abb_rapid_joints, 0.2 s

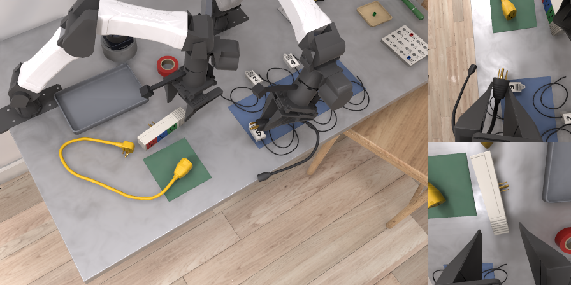R joints 59 42 62 80 94 -38, 298 22 60, 2 -9 -100, -99 -13 -1, 69. L joints 3 32 74 70 65 76, 469 166 112, 5 -42 -91, -95 27 -18, 26. Camera 834 -274 1025, -37 29 -88, 54 84 6
T_ROB_R: MoveAbsJ [59.0,42.4,61.6,80.0,93.7,-38.2], vmax, fine, tool0;
T_ROB_R: g_MoveTo 69.2;
T_ROB_L: MoveAbsJ [3.4,31.6,73.8,70.2,65.3,76.1], vmax, fine, tool0;
T_ROB_L: g_MoveTo 26.0;

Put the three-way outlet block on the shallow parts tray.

T_ROB_R: MoveAbsJ [59.7,45.1,61.6,80.0,95.2,-38.2], vmax, fine, tool0;
T_ROB_R: g_MoveTo 64.0;
T_ROB_L: g_MoveTo 16.0;
